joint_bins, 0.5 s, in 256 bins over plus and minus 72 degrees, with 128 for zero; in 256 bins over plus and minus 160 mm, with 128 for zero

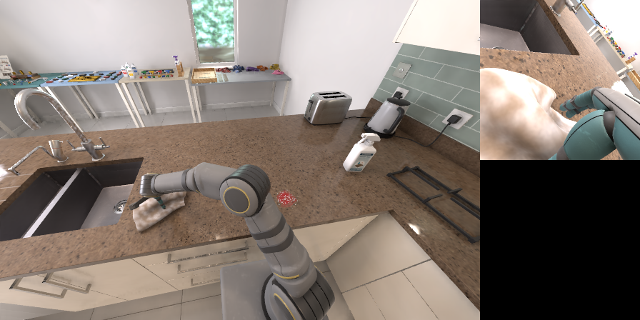R joints -26 40 33 84 -60 40 65, 453 411 46, -1 1 -100, 92 39 0, 81, tips 13 -11 103, 18 89 104, 3 90 105. Torso joints 552. Base. Head -9 43. Camera 22 146 619, 72 -12 -68, -16 -99 0

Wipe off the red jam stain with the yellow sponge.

130 123 133 122 136 136 118 255 128 128 128 128 128 128 128 128 128 128 128 128 128 128 128
